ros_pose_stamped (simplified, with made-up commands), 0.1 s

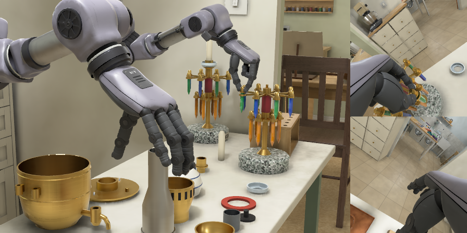R 600 -440 270, 0 0 -100, 100 0 0, 96, tips 15 -12 123, 26 105 124, 5 106 125, -16 106 122, -40 102 103. L 442 362 246, 0 0 -100, -100 -3 0, 0, tips 14 -35 124, 21 -56 125, 5 -45 63, -12 -43 56, -28 -40 51. Base. Camera 989 -1107 506, -45 86 -22, 88 47 1
right_pose: {position: {x: 0.5999, y: -0.4404, z: 0.2703}, orientation: {x: 0.707, y: 0.707, z: 0.000, w: 0.000}}
right_gripper: {position: 0.0960}
right_thumb: {thumb_x: 0.0150, thumb_y: -0.0120, thumb_z: 0.1231}
right_index: {index_x: 0.0259, index_y: 0.1054, index_z: 0.1244}
right_middle: {middle_x: 0.0050, middle_y: 0.1063, middle_z: 0.1253}
right_ring: {ring_x: -0.0161, ring_y: 0.1062, ring_z: 0.1217}
right_little: {little_x: -0.0397, little_y: 0.1020, little_z: 0.1032}
left_pose: {position: {x: 0.4417, y: 0.3616, z: 0.2455}, orientation: {x: 0.718, y: -0.696, z: 0.000, w: 0.001}}
left_gripper: {position: 0.0001}
left_thumb: {thumb_x: 0.0145, thumb_y: -0.0353, thumb_z: 0.1235}
left_index: {index_x: 0.0212, index_y: -0.0560, index_z: 0.1252}
left_middle: {middle_x: 0.0050, middle_y: -0.0448, middle_z: 0.0626}
left_ring: {ring_x: -0.0118, ring_y: -0.0430, ring_z: 0.0560}
left_little: {little_x: -0.0277, little_y: -0.0397, little_z: 0.0509}
base: {forward: 0.0000, left: 0.0000, turn_left: 0.000}

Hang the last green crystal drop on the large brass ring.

right_pose: {position: {x: 0.6000, y: -0.4401, z: 0.2703}, orientation: {x: 0.707, y: 0.707, z: 0.000, w: 0.000}}
left_pose: {position: {x: 0.4418, y: 0.3615, z: 0.2428}, orientation: {x: 0.718, y: -0.696, z: 0.000, w: 0.001}}
left_gripper: {position: 0.0000}
left_thumb: {thumb_x: 0.0178, thumb_y: -0.0474, thumb_z: 0.1195}
left_index: {index_x: 0.0202, index_y: -0.0433, index_z: 0.1196}
left_middle: {middle_x: 0.0050, middle_y: -0.0449, middle_z: 0.0625}
left_ring: {ring_x: -0.0117, ring_y: -0.0431, ring_z: 0.0560}
left_little: {little_x: -0.0274, little_y: -0.0398, little_z: 0.0508}
